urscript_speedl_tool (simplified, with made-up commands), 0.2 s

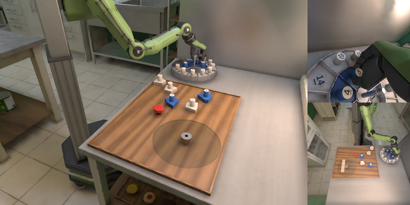R 254 508 1210, 1 100 1, 97 -1 24, 15, tips 15 31 124, 24 61 125, 6 62 125, -10 42 56. Base. Camera 568, 0 56 83, 100 1 0

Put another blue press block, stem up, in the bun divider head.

speedl(in_tool([0.000, 0.000, 0.000, 0.00, 0.00, 0.00]), a=5)
rq_move(204)
set_thumb([-0.005, -0.082, 0.023])
set_index([0.010, 0.048, 0.014])
set_middle([0.003, 0.049, 0.014])
set_ring([0.000, 0.000, 0.000])
set_base([0.000, 0.000, 0.00])
